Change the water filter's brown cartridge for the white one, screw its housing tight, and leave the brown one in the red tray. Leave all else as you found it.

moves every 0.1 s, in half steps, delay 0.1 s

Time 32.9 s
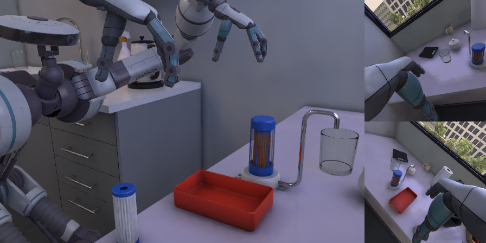C516 R478518395500600500594500466119t521486652i530630654m506630655e344478368 L543522511500600501406500534119t521514652i530370654m506370654e495523618

hold
R500502500 L500502500
Re500496500 Le499498503
Re499490498 Le497494503
Re499484498 Le496488506
R500502500e499480498 L500502500e495486509
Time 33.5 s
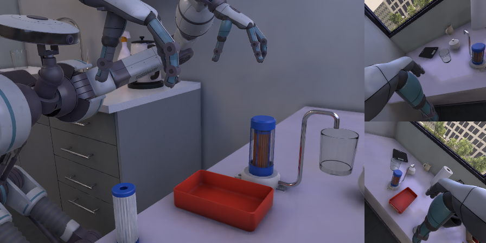C516 R478518395500600500594500466119t521486652i530630654m506630655e344477368 L543522511500600501406500534119t521514652i530370654m506370654e495522618

Re498476496 Le495484509
Re498472496 Le493482509
Re500470496 Le494480511
Re500468496 L500504500e492478512
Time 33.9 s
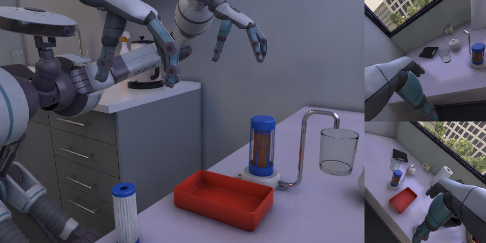C516 R478518395500600500594500466119t521486652i530630654m506630655e343472368 L544522511500600501406500534119t521514652i530370654m506370654e493519620

Re500466496 Le492476512
Re500466496 L500502500e492474512
Re500466496 Le492474512
Re501464497 Le491474510
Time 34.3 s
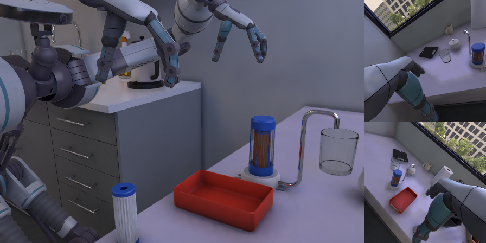C516 R478519395500600500594500466119t521486652i530630654m506630655e343465367 L543522511500600501406500533119t521514652i530370654m506370654e492514622

Re501464497 Le493474509
Re501466497 L500500500e493476509
Re501468497 Le493476509
R498500501e501472497 Le494478507
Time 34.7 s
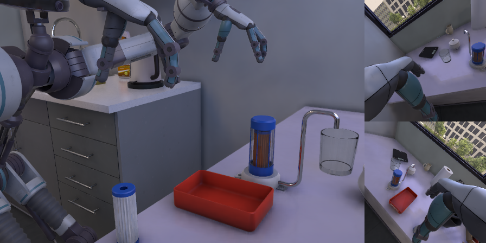C516 R478519395500600500594500466119t521486652i530630654m506630655e344456366 L544522511500600501406500534119t521514652i530370654m506370654e490507625

Re501476497 L500498500e494482507
R500498500e502480499 Le496486506
Re502484499
R500498500 L500498500
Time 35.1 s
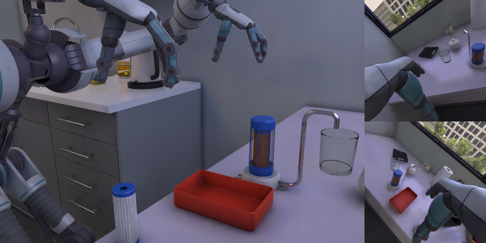C516 R478519395500600500594500466119t521486652i530630654m506630655e344452366 L543522511500600501406500534119t521514652i530370654m506370654e489504626

hold
L498498501
hold
hold
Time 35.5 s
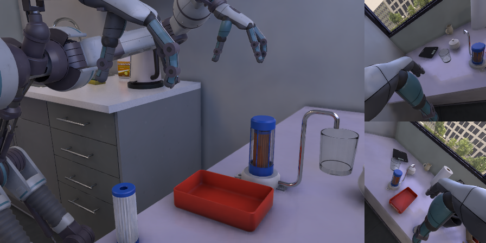C516 R478519395500600500594500466119t521486652i530630654m506630655e344451366 L543522511500600501406500533119t521514652i530370654m506370654e489503626

hold
L501484493500510500500t500499500i500501500m500502500
L501468480500520500500t500495501i500505501m500505500
L501460454500532500500t500492501i500508501m500508500
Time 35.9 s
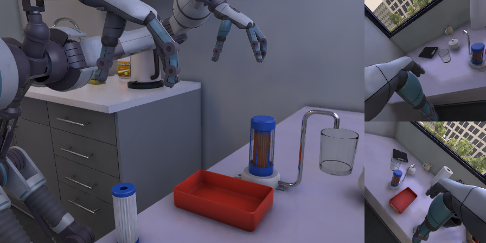C516 R478518395500600500594500466119t521486652i530630654m506630655e344451366 L543521511500600501407500536119t522513652i530371654m506370654e489503626

L500466426500542500500t500490501i500509501m500510500
L501476402500550500500t500490500i500509500m500511500e535488436
L503488391498554501500t500490500i500510500m500511500e538496428
L502496389497554499500t500490500i500510500m500510500e539504421
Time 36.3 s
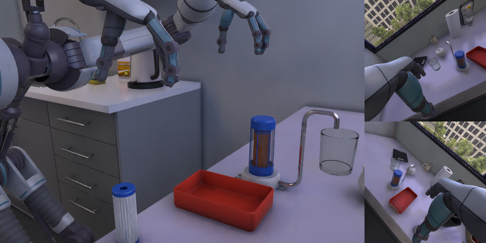C516 R478518395500600499594500466119t521486652i530630654m506630655e344451366 L543514498500600501421499561099t522502653i530383655m506382654e494501616

L503508391497554499500t500495500i500504500m500505500e539510415
L503514391497556499500t500496500i500503500m500504500e537516411
L503520391498556501500t500496500i500501500m500501500e535520406
L501526392498554501500t500488500i500507500m500504500
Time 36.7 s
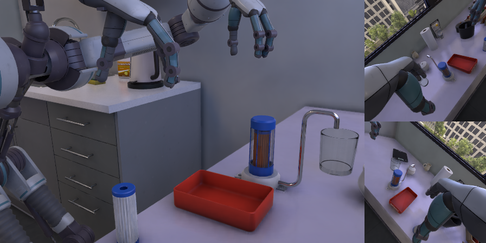C516 R478519395500600500594500466119t521486652i530630654m506630655e344451366 L544515475500600501451499587081t522493653i530391655m506391654e503502598

L501532392500554500500t500499500i500501500m500501500
L501532392499556498500
L502536393497556499500e518526385
Re500502500 L502542398497554499500
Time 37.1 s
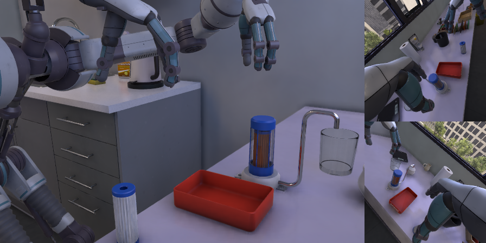C516 R478518395500600499594500466119t521486652i530630654m506630655e344451366 L544520452500600501489499599074t522489653i530394655m506394654e509508575

L502548404499554498500
L500552420499552498500t500501500
L501572444500544500500
L501560471500526500500
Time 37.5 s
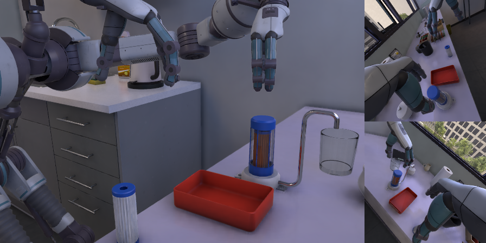C516 R478518395500600499594500466119t521486652i530630654m506630655e344451366 L545530432500600500528500596077t522490653i530393655m506393654e510513551

L501544491500510500500
L499522503499502498500
L499508503
hold
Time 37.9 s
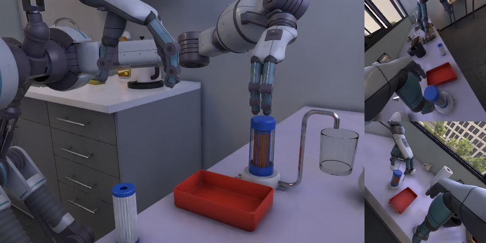C516 R478518395500600500594500466119t521486652i530630654m506630655e344451366 L545540428500600500540500592077t522491653i530393655m506393654e510519545

hold
hold
hold
hold
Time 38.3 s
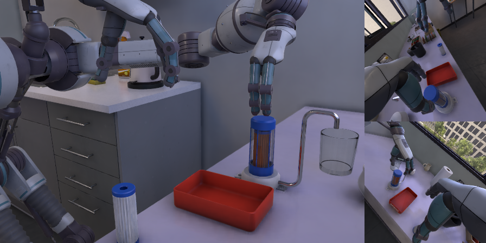C516 R478518395500600500594500466119t521486652i530630654m506630655e344451366 L545540428500600500540500592077t522491653i530393655m506393654e510519545

hold
hold
L500498500
hold
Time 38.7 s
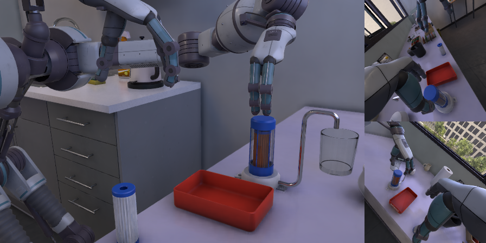C516 R478518395500600500594500466119t521486652i530630654m506630655e344451366 L545540428500600500540500592077t522491653i530393655m506393654e510519545

hold
hold
L501514502
L503530503t500498500m500502500
L503548503t500495500i500503500m500505500
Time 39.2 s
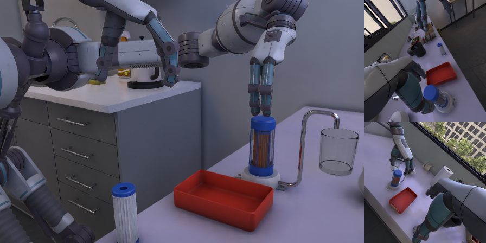C516 R478518395500600500594500466119t521486652i530630654m506630655e344451366 L545542429500600500540500592077t522491653i530393655m506393654e510519545

L503556501
L501564502t500495500i500504500m500505500e503526512
L501560502t500496500i500504500m500505500e502526510
L500548500t500496500i500504500m500505500e502524504
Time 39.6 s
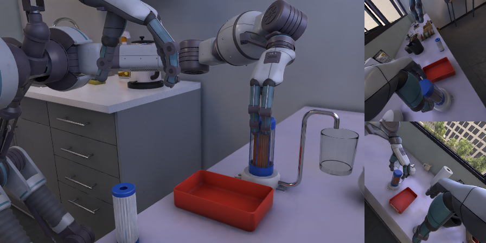C516 R478518395500600500594500466119t521486652i530630654m506630655e344451366 L546555429500600500540500592065t522485653i530397655m506400655e510527548

L499536498t500496500i500504500m500505500
L500518500500500500500t500496500i500505500m500505500
Lt500496500i500505500m500505500
Lt500496500i500505500m500505500
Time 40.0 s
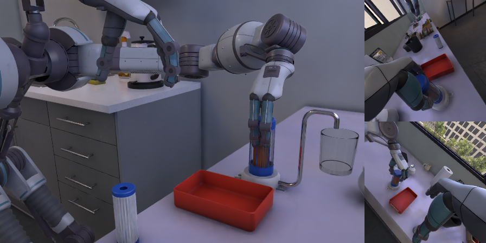C516 R478518395500600500594500466119t521486652i530630654m506630655e344451366 L545560429500600500540500592056t522480653i530402655m506406654e510530548

Lt499496500i500506500m500505500
Lt499496500i500506500m499500500
Lt500496500i500501500m500499500
Lt501488498i500509498m500505498
Lt502474494i500518496m500511497
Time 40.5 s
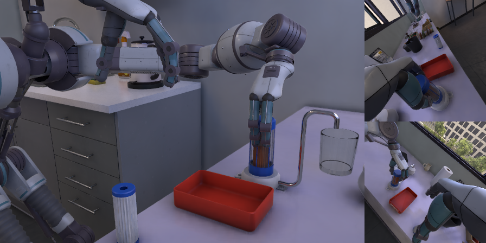C516 R478518395500600500594500466119t521486652i530630654m506630655e344451366 L545560429500600500540500592049t521477653i530407655m506408655e510530548

Lt503464489i500526493m500514496
Lt503465490
L500500500500490500500t503464489i499527493m501514496
L500498500500472500500
L500498500500450500500t504464489
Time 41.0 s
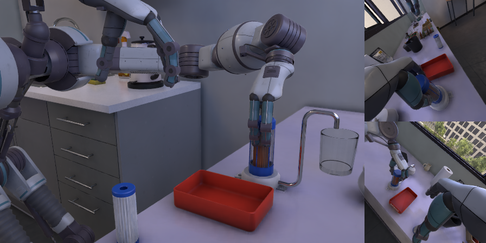C516 R478518395500600500594500466119t521486652i530630654m506630655e344451366 L545560429500600500536500593045t520474653i531409655m506410654e510530550

L501498502500432500500e504480559
L501498502498424501500
L499498503498422501500t508463489i498525493
L499498503498424501500e500462537
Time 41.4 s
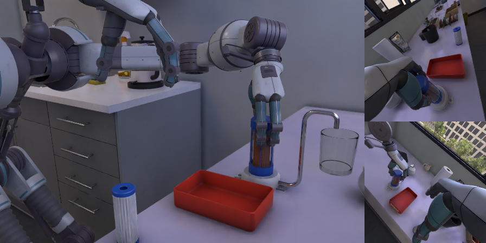C516 R478518395500600500594500466119t521486652i530630654m506630655e344451366 L545560429500600500489499599045t520474653i531409655m506410654e511525561

L496498502500426500500
L496498502500424500500
L494498500500422500500
L494498500502416499500e498464468
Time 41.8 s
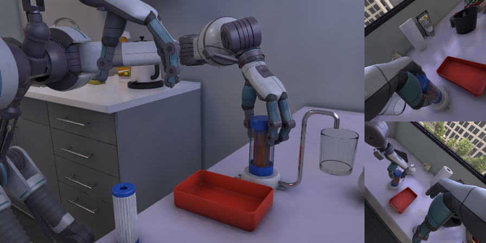C516 R478518395500600500594500466119t521486652i530630654m506630655e344451366 L545560429499600500439500579044t523474653i530408655m505410654e511518562

L494500500502410499500
L493500499502402499500e495468429
L493500499502398499500t502465489
L495500498503394501500e486474391
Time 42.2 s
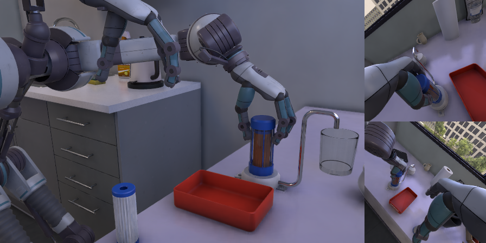C516 R478518395500600500594500466119t521486652i530630654m506630655e344451366 L545560429500600499403500525044t523474653i530408655m505410654e510512549

L495500498503394501500
L494502496504394500500e470454383
Re501502497 L494502496505394502500e457422377
L494502496503392503500e444414374
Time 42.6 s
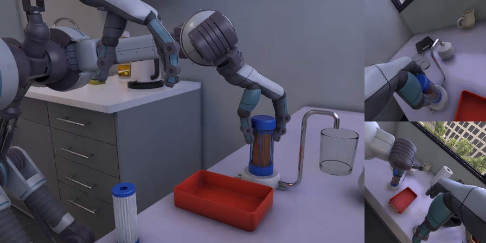C516 R478518395500600499594500466119t521486652i530630654m506630655e344451366 L545559429500600498408499460044t523474653i530408654m505410654e507508533

L497502497503392501500e447460381
L497502497503404501500t500482496i500514498m501507499e453490396
L497502497501422502500t499500500i500500501m500501500e456488414
L497502497501448502500i500499500m500499500e464484437
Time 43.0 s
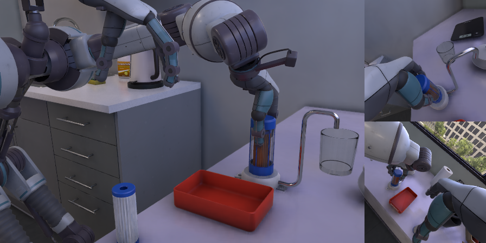C516 R478518395500600500594500466119t521486652i530630654m506630655e344451366 L545559428501600500459500409045t524474653i530408655m505410654e497497510

L497502497501476502500t500501500
Li499500500m500499500
Lt500501500i499500500
L497502499t500505500i499496500m500496500
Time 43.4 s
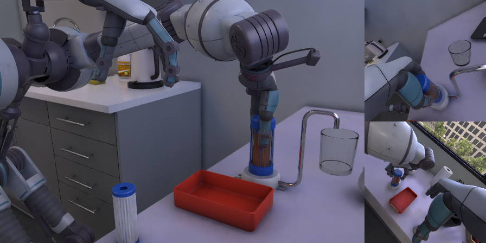C516 R478518395500600500594500466119t521486652i530630654m506630655e344452366 L545559428500600500482500402049t524476653i530405655m505408654e492495502

Lt499509500i500492500m500491500
L497502499500510500500t498510500i500488499m500489500
L498500501500532500500t498508500i500492500m501492500e519500536
L498498501500560500500i500498500e523480557
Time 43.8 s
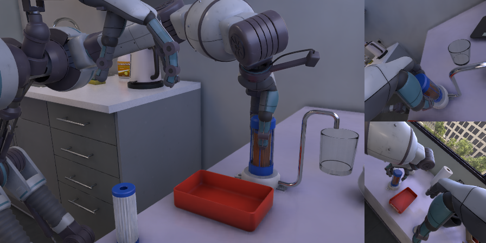C516 R478518395500600500594500466119t521486652i530630654m506630655e344452366 L545559428500600500479500402066t523484653i529396655m505399654e492495503

L501498502498586501500i500502500e524452579
L499498503500604500500
L498496505499610498500
L497500503498612501500i500501500
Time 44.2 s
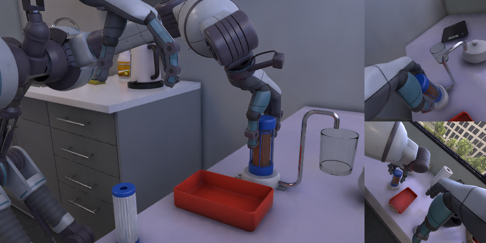C516 R478518395500600500594500466119t521486652i530630654m506630655e344451366 L545559428500600501430500429073t522488653i529395655m506396654e497488517

L502498504496612502500
L503498503496610502500e527504625
L502500504496610500500
L501498502496606500500e520526606
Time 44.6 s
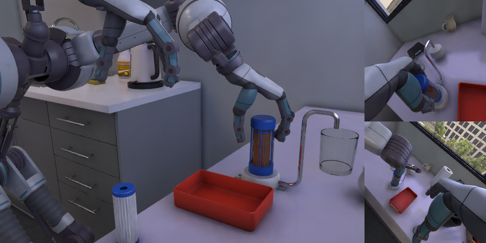C516 R478518395500600500594500466119t521486652i530630654m506630655e344451366 L545559428500600501400500500072t521489653i529396655m506396654e503486541

L501500502496598502500
L503498501496588502500
L504500500496580502500e513548549
L504500500498574501500
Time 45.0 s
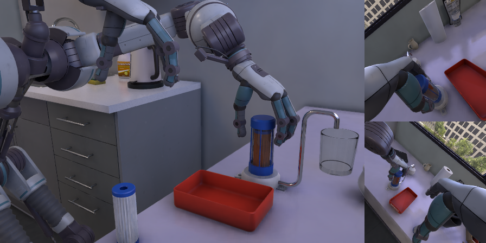C516 R478518395500600500594500466119t521486652i530630654m506630655e344451366 L544559429500600501429499571072t521489653i529396655m506396654e507496561

L504500500498570501500
L504500500498570501500
L504500500498570501500e510562494
L504502498499572503500t500497500i500503500m500503500
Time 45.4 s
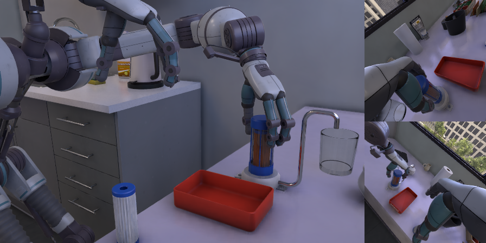C516 R478518395500600500594500466119t521486652i530630654m506630655e344451366 L545559429501600501468499595072t521489653i529396655m506396654e509504563

L501502497499574503500t500495500i500505500m500505500e507556458
L501504497499574503500t500495500i500505500m500505500
L501502497501564502500t500495500i500505500m500505500
L499502498501546502500t500496500i500505500m500505500
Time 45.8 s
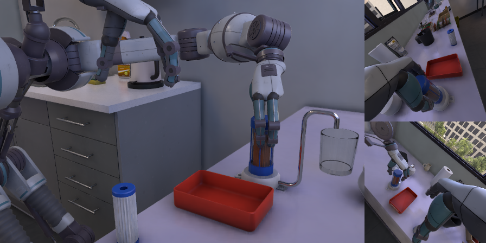C516 R478518395500600500594500466119t521486652i530630654m506630655e344451366 L545559429501600500520500598064t522485653i529400655m506400654e511515556

L497500499501524502500t500496500i500505500m500505500
Lt500496500i501505500m500505500
Lt500496500i501505500m500505500
Lt500501500i500505500m500505500
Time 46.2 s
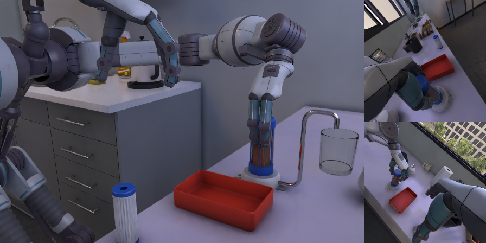C516 R478518395500600500594500466119t521486652i530630654m506630655e344451366 L545559428500600500541500591052t522480653i530407655m506407654e510519550

Li500505500m500505500
L502500499t500495500i500502500m500501500
L502500499t501480497i500511498m500504498
L502502499t503467493i499519495m500509497
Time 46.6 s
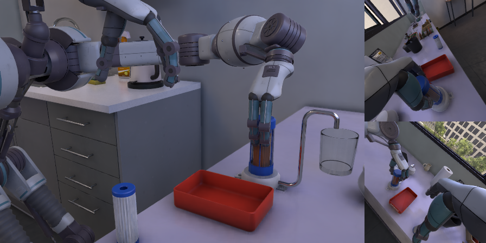C516 R478518395500600500594500466119t521486652i530630654m506630655e344451366 L545559428500600500540500591050t521480653i530410655m506411655e510519550

Lt503462490i499523493m500512496
Lt503464490i499523493
Lt503462489i499525493m500513496
L502500499500498500500
L502500499500484500500e502486514
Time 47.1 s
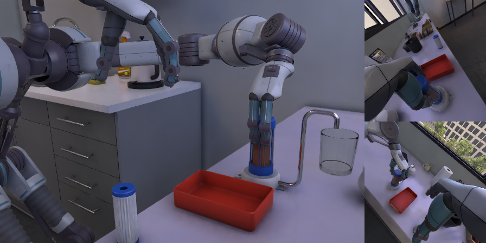C516 R478518395500600500594500466119t521486652i530630654m506630655e344451366 L545559428500600500540500592045t522477653i530411654m506412654e510519549

L502500499500466500500
L502500499500444500500
L502500499500428500500e498456555
L502498499497424499500
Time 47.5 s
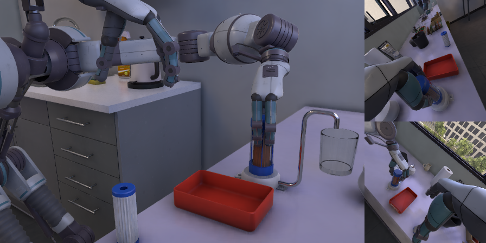C516 R478518395500600500594500466119t521486652i530630654m506630655e344451366 L545559428500600501519499598045t522477653i530411654m505412654e511516555

L500498500497426499500e493436535
L499498498498430501500
L499498498500430500500e487432501
L499498498500430500500
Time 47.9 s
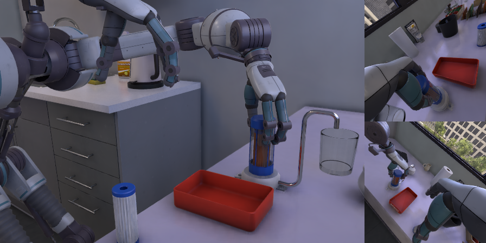C516 R478518395500600500594500466119t521486652i530630654m506630655e344451366 L545559428500600500466500594045t521477653i530411654m505412654e509503563

L499500498500426500500
L500500500500420500500e493472466
L497500499502412499500
L499500498503402501500
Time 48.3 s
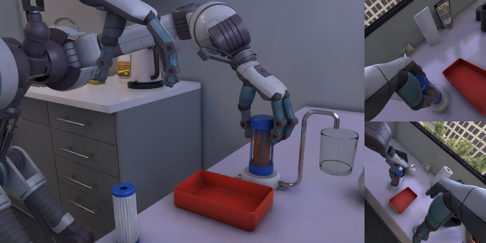C516 R478518395500600500594500466119t521486652i530630654m506630655e344451366 L545559428500600500423500563045t521477653i530411654m505412654e507493559

L499500498503396501500e483472401
L497500499503392501500
L497502499503390501500e476490382
L497502499503388501500e468494375
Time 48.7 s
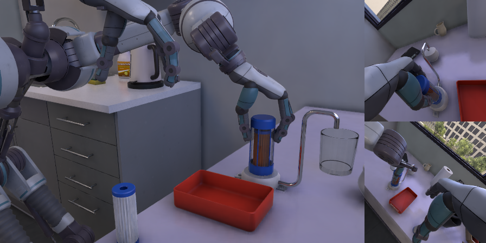C516 R478518395500600499594500466119t521486652i530630654m506630655e344451366 L546559428500600499400500496045t521477653i530411654m505412654e504489542

L497502499505388502500e462502371
L497502499503388503500
L497502499503390503500t502468492i500522494m501511497
L497502499502406504500t501486498i500509498m501505499
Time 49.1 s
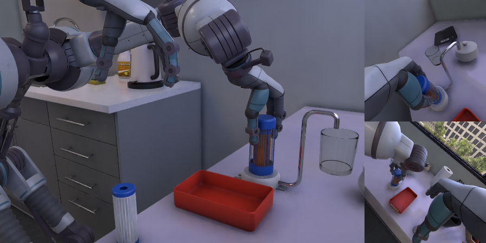C516 R478518395500600499594500466119t521486652i530630654m506630655e344451366 L546559428501600499433500426045t520477653i530411654m505411654e498490518

L496504500502428504500t501500500i499500500m500501500e468518422
L495502498502458504500t502501500i499499500m499500500
L494502496501482502500m500499500
L497504497t501500500i500499500
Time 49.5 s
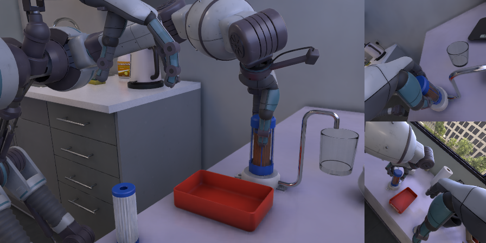C516 R478518395500600500594500466119t521486652i530630654m506630655e344452366 L546559429501600500480500402049t520479653i529409655m505410654e493495503

Lt500502500i500499500m500498500
Lt500506500i500495500m500494500
Lt500507500i500490500m501490500
L497502499500504500500t501507500i500488500m501489500
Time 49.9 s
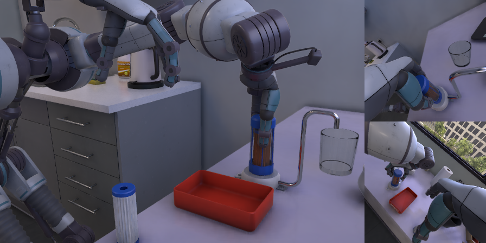C516 R478518395500600500594500466119t521486652i530630654m506630655e344452366 L546559428500600500482500402054t520481653i529406655m505407654e492496502

L498500501500524500500t501505500i500492500
L500498500500548500500i500497500e521488546
L500496500500576500500t500501500e523464566
L500500500500598500500e522446586
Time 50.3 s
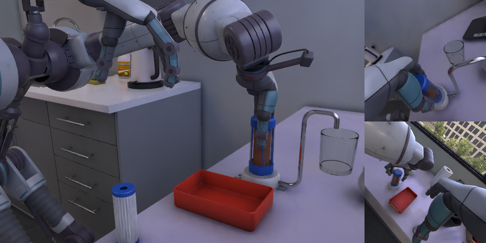C516 R478518395500600500594500466119t521486652i530630654m506630655e344451366 L545559428500600500465500406072t521488653i529395655m506396654e494494507

L499500503500610500500
L499498503498612501500
L498498501496610502500
L501498502496610502500
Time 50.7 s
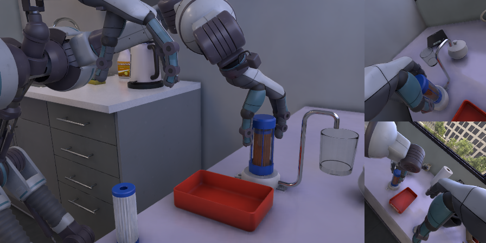C516 R478518395500600500594500466119t521486652i530630654m506630655e344452366 L545559428500600501411501454072t521489653i529395655m506396654e499486526

L501498502498610501500e527514619
L501498502497608499500
L498498501496600500500e518532598
L501502502496592502500
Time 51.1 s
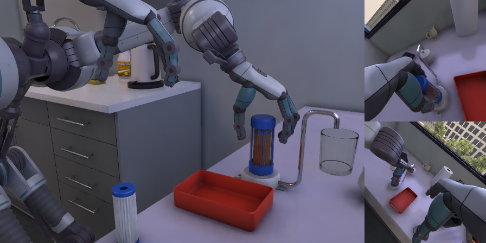C516 R478518395500600500594500466119t521486652i530630654m506630655e344451366 L545559428501600502405500531072t521489653i529395655m506396654e505488549

L503500501496584502500
L504502500496578502500e513552542
L505500502496572502500
L503500501499568503500
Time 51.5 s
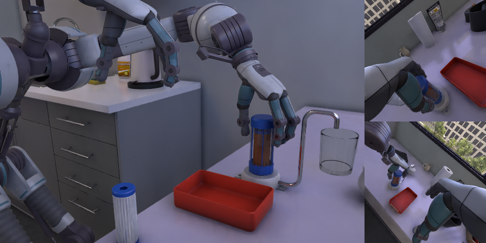C516 R478518395500600500594500466119t521486652i530630654m506630655e344452366 L545559428501600501446500584072t521489653i529395655m506396654e508500563

L503500501499568503500e510556498
L502502499499570503500t500498500i500501500m500501500
L504502498499574503500t500495500i500505500m500505500
L502504499501576502500t500495500
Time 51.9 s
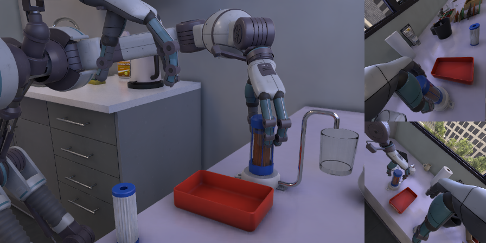C516 R478518395500600500594499466119t521486652i530630654m506630655e344451366 L545559428501600500487500599072t521488653i529395655m506396654e510508562

L502502499501568502500t500495500i500505500m500505500e501540444
L499502498501554502500t500496500i500505500m500505500
L499500498501532502500t500496500i500505500m500505500
Lt500496500i500505500m500505500
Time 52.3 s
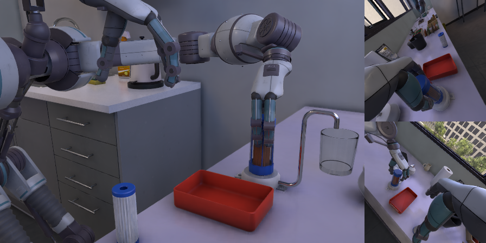C516 R478518395500600500594500466119t521486652i530630654m506630655e344451366 L545559428500600500538500593058t521482653i529403655m506404654e510519550

Lt500496500i500505500m500504500
L501500502500500500500t500501500i500505500m500504500
Li500505500m500504500
Li501500500m500504500
